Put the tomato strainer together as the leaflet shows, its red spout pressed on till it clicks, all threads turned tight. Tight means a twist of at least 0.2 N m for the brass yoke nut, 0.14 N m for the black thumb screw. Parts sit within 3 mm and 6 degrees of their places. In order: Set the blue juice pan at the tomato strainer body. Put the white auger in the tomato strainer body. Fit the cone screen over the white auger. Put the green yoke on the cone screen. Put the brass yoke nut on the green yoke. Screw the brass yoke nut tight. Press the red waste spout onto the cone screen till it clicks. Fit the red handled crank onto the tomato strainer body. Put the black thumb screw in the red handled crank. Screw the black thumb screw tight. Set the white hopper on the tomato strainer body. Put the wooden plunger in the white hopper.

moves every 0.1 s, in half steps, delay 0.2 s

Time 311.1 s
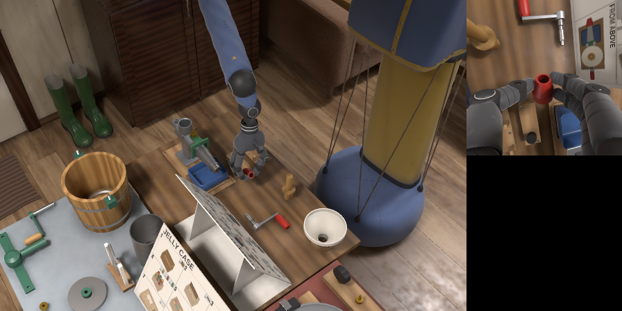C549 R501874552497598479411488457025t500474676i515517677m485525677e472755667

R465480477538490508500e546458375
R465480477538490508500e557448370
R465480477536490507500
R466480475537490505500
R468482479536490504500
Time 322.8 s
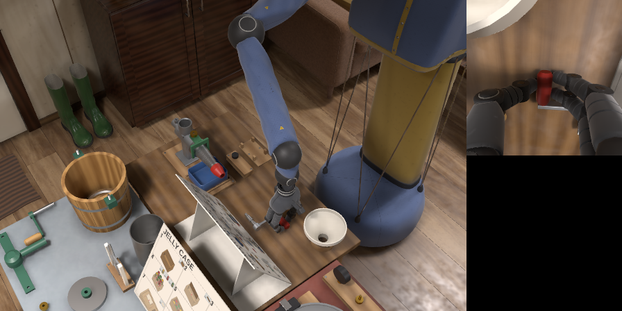C549 R533898516500600499419499441020t500479676i515521677m485521678e505767612

R484442513500488500500
R465436527500474500500e466448526
R454436537500466500500e462440533
R453434539500462500500e463442535
R455436540502460501500e467446536
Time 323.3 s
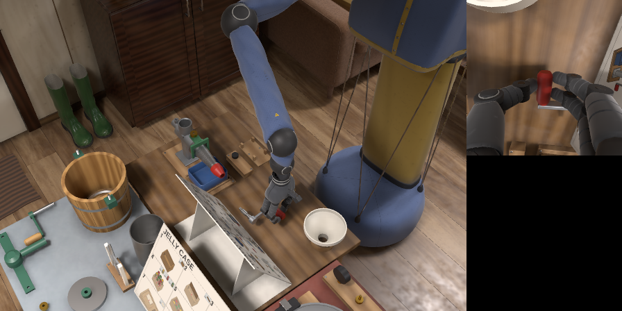C549 R526885521500600498430499429020t500479676i515521677m485521678e497756618

R458438542503460499500e470448535
R455440543501462498500e468448539
R454444544500462500500e469446544
R453446546502460501500
R450448546502460501500
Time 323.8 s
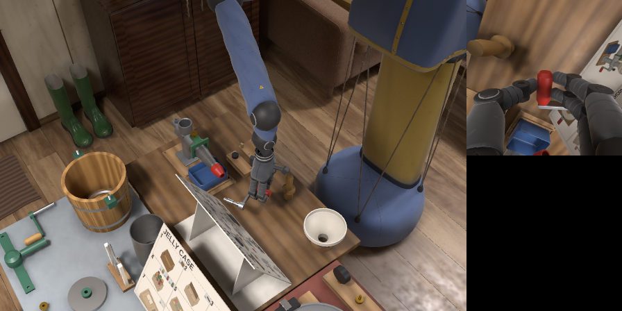C549 R513869533500600498461498408020t500479676i515521677m485521678e487740631

R449454548500462500500
R446456550500462500500e477458550
R444458552502462501500e480456549
R446460550502462501500e482460550
R443462551500462500500e483468548
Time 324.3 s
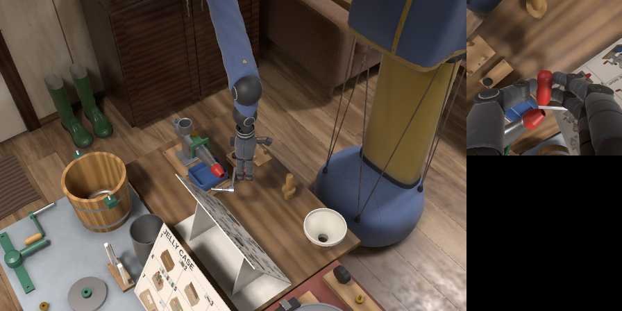C549 R498857546500600499497499400020t500479676i515521677m485521678e480727646

R442466553500462500500e483468551
R441468554500462500500e485466552
R439472556502462501500
R438472555502460501500
R438474555500460500500
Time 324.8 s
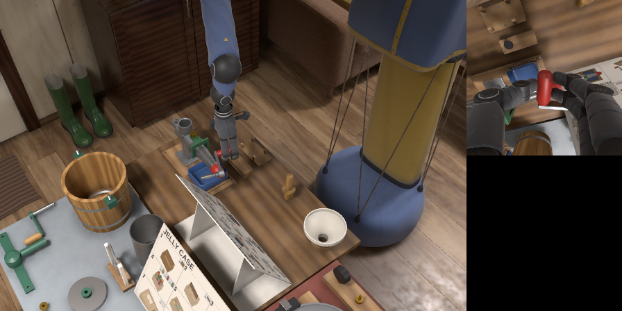C549 R481849561500600499533499406020t500479676i515521677m485521678e475717661

R437476557500462500500e490476551
R434478557500462500500e493476548
R435480555502462501500e493484543
R432482556501462503500e487510553
R434484557499462502500
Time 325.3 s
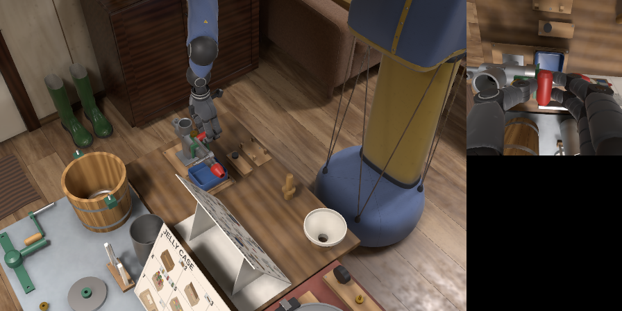C549 R462844576501600499566499425020t500479676i515521677m485521678e472710675

R433488559500462500500
R433488554500462500500e493508541
R433490554502462501500e491520539
R432492556501460503500e493514536
R432496556499460502500
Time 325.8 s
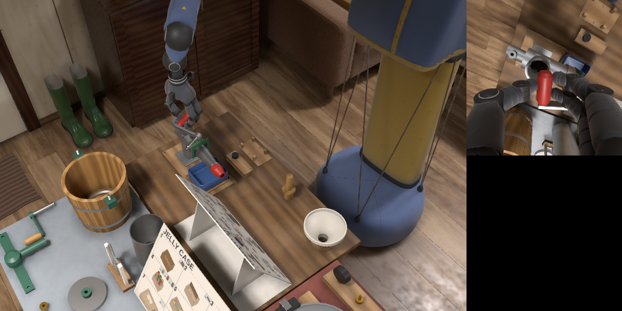C549 R443841592501600500588499453020t500479676i515521677m485521678e469712689

R433498554500462500500e494522532
R432500556500462500500e493526529
R433506554499462502500e496512517
R436506551499462502500e496520514
R438510548501460503500e495532516
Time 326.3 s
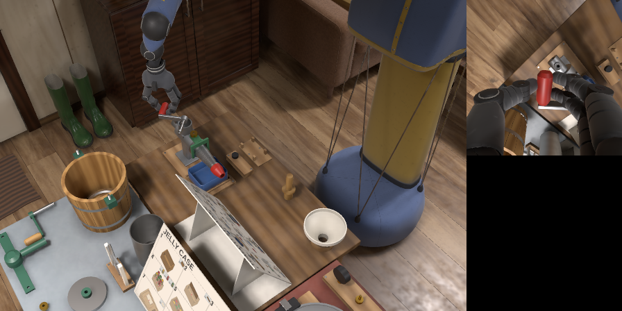C549 R423843607501600500599499489020t500479676i515521677m485521678e468714699

R439516549501460503500
R441520547500462500500e496530499
R443526544500462500500e494544498
R449536538499462502500
R455544533499462502500e495548490
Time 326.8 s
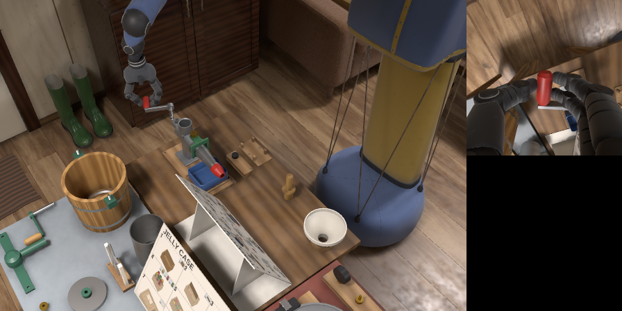C549 R406848620501600500597499526020t500479676i515521677m485521678e467722702

R467554521499462502500e495556482
R481566514501462503500e496558476
R497560498501470503500e498556475
R514536483499484502500e499546483
R519510479499492502500
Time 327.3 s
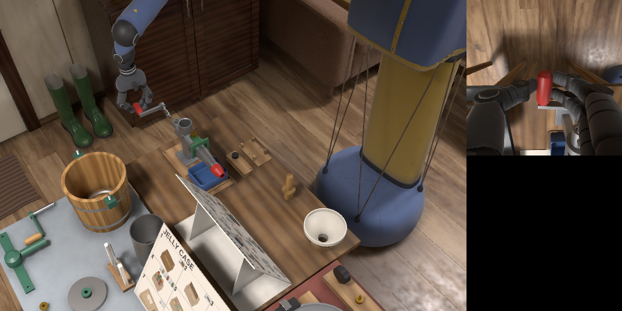C549 R397865624501600501583499556020t500479676i515521677m485521678e466734699

R512500489
Rt500527488i500477491m500475490
hold
hold
R504494501497500498500
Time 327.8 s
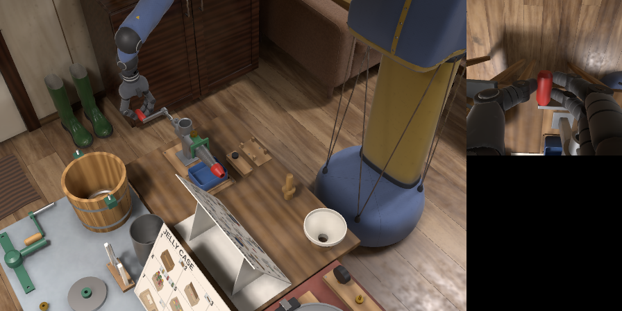C549 R399867622500600500581500559019t500479676i515521677m485520678e466736698

R506492499495500497500
R510492492495500497500
R515492484
R516494482499500497500
R515494484
